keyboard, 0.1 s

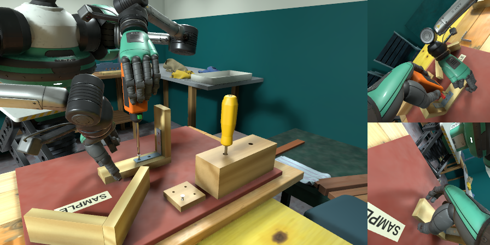R -166 278 480, 30 93 22, -59 0 81, 62, tips 15 8 125, 24 85 126, 6 85 125, -10 40 66, -21 39 59. L -110 118 520, 1 100 3, -24 -2 97, 32, tips 28 -27 123, 18 -77 125, 3 -71 125, -12 -68 122, -28 -71 109. Base. Camera 312, 0 33 94, 100 0 0

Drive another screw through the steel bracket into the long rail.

L> f1 x15
